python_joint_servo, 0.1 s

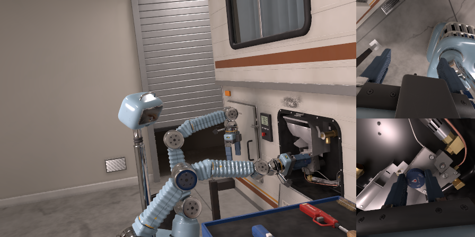R joints -54 51 -17 65 -35 -13 -24, 617 332 859, 65 76 0, -41 35 -84, 36. L joints 57 -25 18 90 -8 101 -42, 233 432 837, 0 0 -100, 0 -100 0, 94. Torso joints 188. Camera 1019 -1194 1320, -56 82 -14, 83 55 -11
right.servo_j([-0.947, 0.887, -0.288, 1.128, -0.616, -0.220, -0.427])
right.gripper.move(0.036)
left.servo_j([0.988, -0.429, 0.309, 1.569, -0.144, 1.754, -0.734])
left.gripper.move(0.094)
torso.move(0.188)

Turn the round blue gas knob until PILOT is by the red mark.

right.servo_j([-1.049, 0.916, -0.490, 1.134, -0.721, -0.272, -0.656])
right.gripper.move(0.026)
left.servo_j([0.988, -0.428, 0.310, 1.569, -0.144, 1.755, -0.733])
